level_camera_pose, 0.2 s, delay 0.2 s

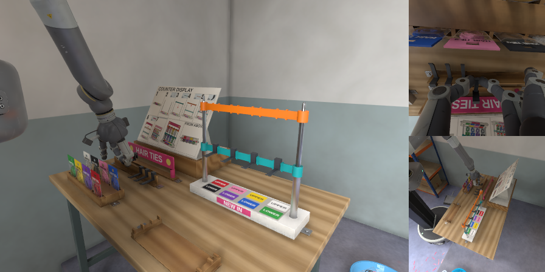R -304 303 811, 15 95 26, -74 -6 66, 5, tips 0 -16 175, 30 108 170, 0 13 178, -30 106 172. Base. Camera 375, 0 25 97, 100 1 0
R424576453515595526426494566005t500500500i500500500m500500500r500500500 B500500500

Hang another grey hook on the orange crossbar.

R441563441515595526426494567000t500505498i500495503m500490496r500503498
